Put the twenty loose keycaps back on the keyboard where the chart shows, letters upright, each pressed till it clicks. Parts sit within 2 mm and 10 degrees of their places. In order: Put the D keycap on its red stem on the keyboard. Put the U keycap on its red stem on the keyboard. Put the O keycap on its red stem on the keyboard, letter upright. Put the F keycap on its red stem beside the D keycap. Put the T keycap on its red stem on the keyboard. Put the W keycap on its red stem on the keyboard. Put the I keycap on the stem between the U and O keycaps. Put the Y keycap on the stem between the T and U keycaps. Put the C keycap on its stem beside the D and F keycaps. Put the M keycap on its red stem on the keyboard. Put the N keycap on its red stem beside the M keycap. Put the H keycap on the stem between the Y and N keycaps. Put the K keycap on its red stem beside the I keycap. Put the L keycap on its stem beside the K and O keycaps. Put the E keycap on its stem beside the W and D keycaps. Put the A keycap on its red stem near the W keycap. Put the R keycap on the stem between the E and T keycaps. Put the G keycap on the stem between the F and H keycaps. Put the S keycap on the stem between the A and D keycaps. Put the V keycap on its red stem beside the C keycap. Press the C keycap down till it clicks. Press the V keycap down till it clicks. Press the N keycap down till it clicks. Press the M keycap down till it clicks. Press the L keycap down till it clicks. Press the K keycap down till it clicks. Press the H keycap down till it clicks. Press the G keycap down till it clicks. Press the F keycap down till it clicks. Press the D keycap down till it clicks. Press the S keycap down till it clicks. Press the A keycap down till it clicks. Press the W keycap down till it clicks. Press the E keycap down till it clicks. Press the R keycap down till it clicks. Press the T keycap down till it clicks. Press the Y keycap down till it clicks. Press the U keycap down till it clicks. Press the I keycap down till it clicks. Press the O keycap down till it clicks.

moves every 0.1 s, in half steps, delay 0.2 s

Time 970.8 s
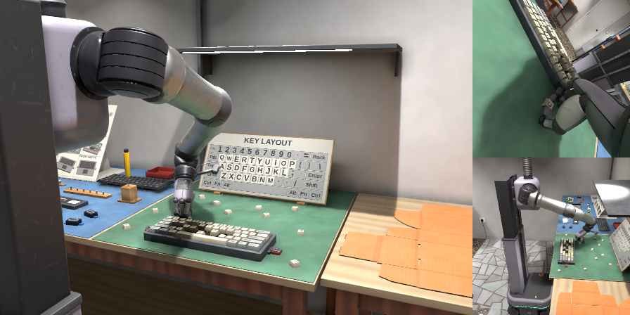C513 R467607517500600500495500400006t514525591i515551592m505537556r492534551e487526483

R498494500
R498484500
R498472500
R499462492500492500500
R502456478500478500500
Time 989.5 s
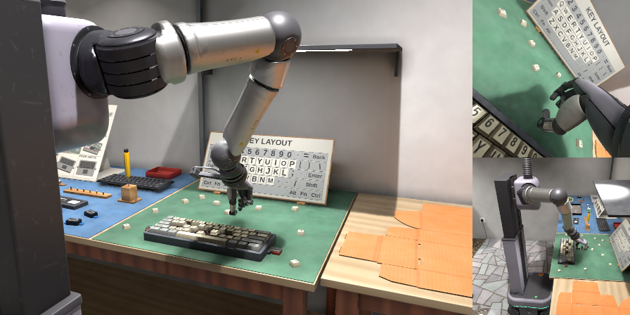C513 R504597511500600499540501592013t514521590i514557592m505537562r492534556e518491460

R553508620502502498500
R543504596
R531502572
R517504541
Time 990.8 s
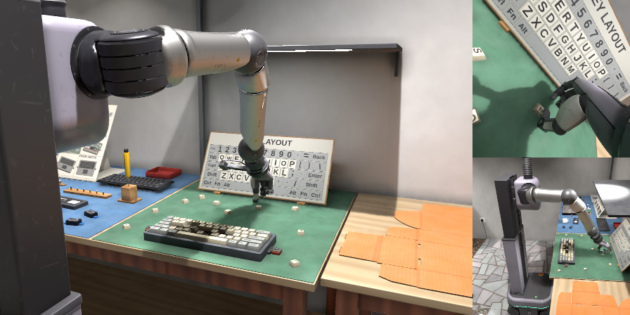C513 R518601540500600500541500591013t514521590i514557592m505537562r492534556e506497475

R494530497
R496526497
R498522500t501504500i501495500
Rt501505500
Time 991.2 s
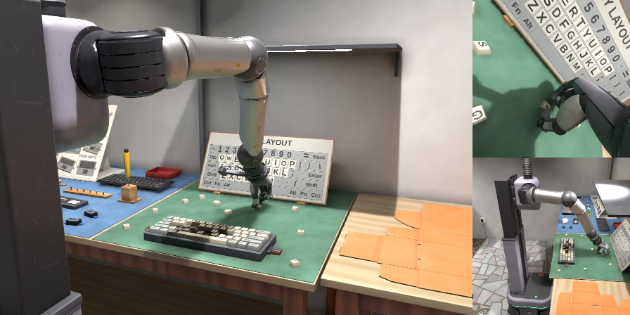C513 R517605540500600500541500591013t514521590i514557592m505537562r492534556e506500475

Ri501495500
Ri500495500
Rt500502500i500495500
Rt500499500i500498499r500500499
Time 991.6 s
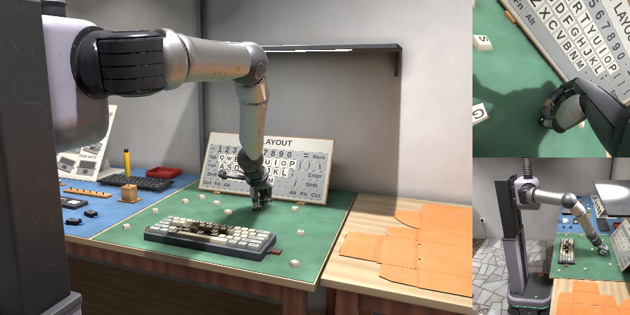C513 R517607540500600500541500591006t515525590i515552592m505537562r492534556e506502475

Rt500501499i501497498m500500498r500500498
Rm500500497r500500497
Rt501504498i501496498
Rm500500497r500500498
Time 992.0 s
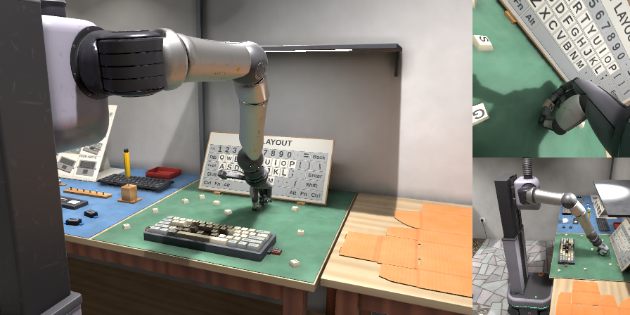C513 R517607540500600500541500591006t514525590i515551592m505537560r492534554e506502475

Rr500500498
Rt500503499m500500497r500500498
hold
R498498500
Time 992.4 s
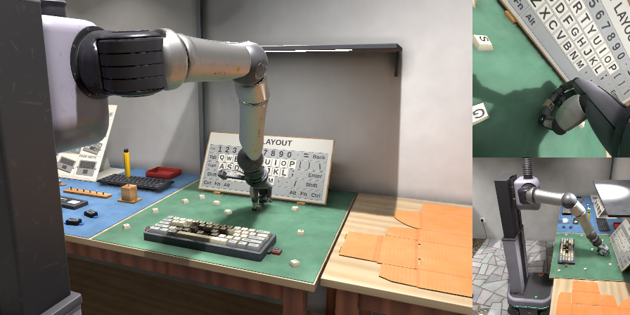C513 R517607540500600500541500591006t515525590i515551592m505537557r492534551e506502475

R498492500r500501499
R495482495500508500500
R490468484500522500500
R481462468500544500500e489444504
R472466451500570500500e482448509
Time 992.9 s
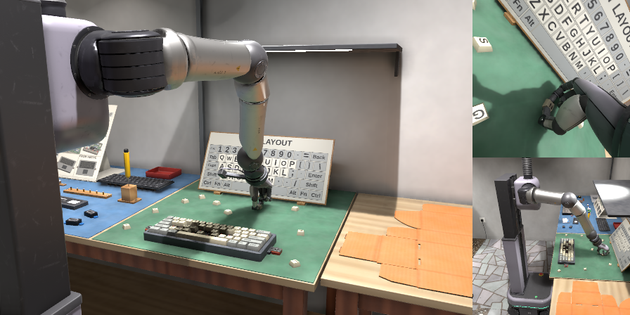C513 R517605539500600500543500590006t515525591i515551592m505537556r492535550e506499476

R464478435498594500500e475460514
R456488422498612500500e470476519
R452490413498624500500e472490520
R450488409498630498500
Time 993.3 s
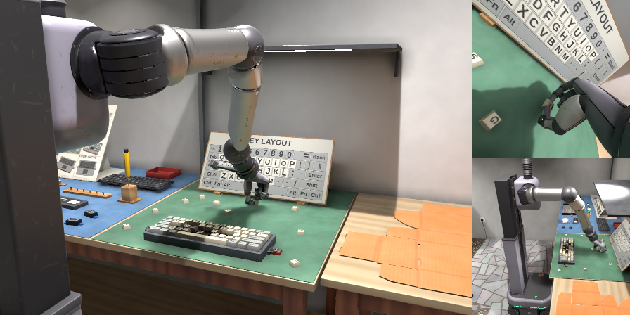C513 R512600532499600501575500566006t515525591i515550592m505537556r492535550e503492477

R448486408498630498500
R448484408496630499500
R448486410498630500500
R448492410498632500500
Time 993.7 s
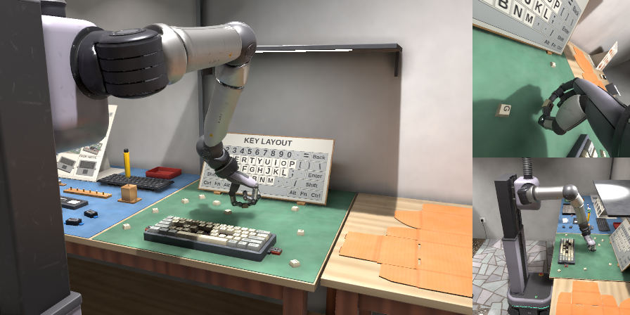C513 R506598519500600501600500508006t515525591i516550592m505537556r492535550e500492479

R448498410498632500500
R448500410498632502500
R448500410498632502500
R448502410498632500500
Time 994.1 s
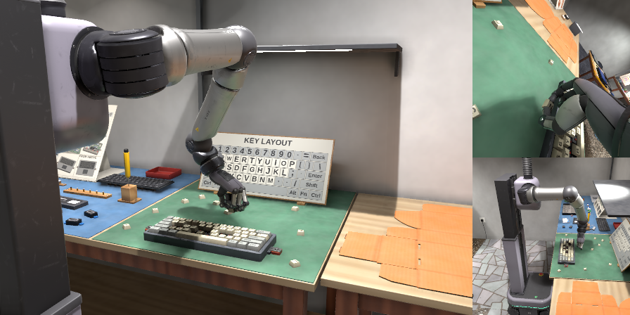C513 R496596502500600501573500431006t515525591i516550591m505537556r492535550e503495478

R451502415498628500500t500504498i500497499
R455502419498620500500
R461504433500602500500
R468508448500580500500
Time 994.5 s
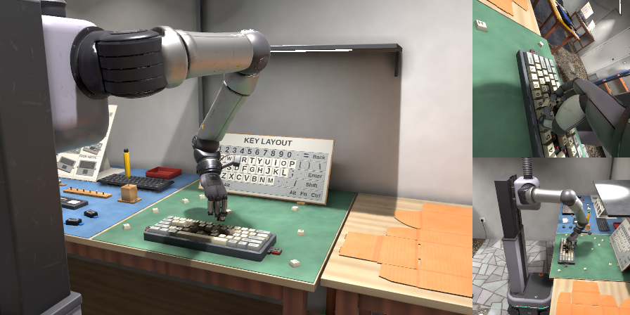C513 R488596488500600500508500400006t515525591i515550592m505537556r492535550e511497470

R477510466500554500500
R489512482
R495510491
R498508498500504502500
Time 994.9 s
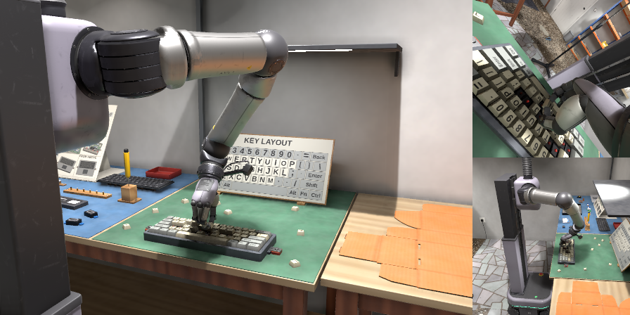C513 R484597480501600500467501406006t515525590i515550592m505537556r492535550e516498465

hold
hold
hold
hold
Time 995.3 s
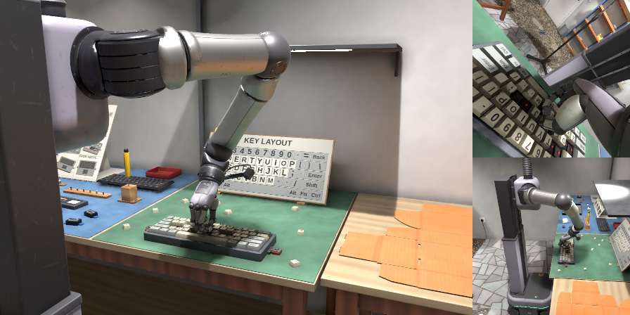C513 R484598479500600500462500408006t515525590i515551592m505537556r492535550e517499463

R498506500
R496510499
R496512499
R498512502
hold
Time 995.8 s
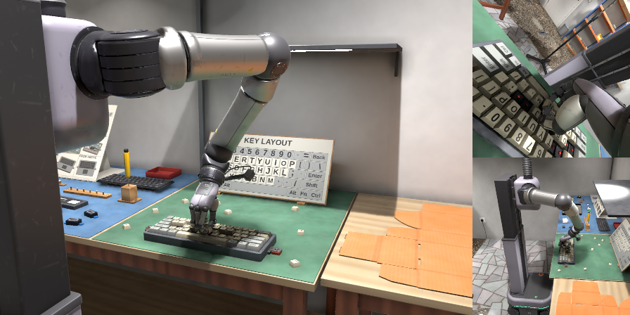C513 R483599479500600500462500408006t515525590i515551592m505537556r492535550e517499464

Rt500502499i500497499
R498504500t500501500i500499500
Rt500499500i500501500
Rt500497500i500502500
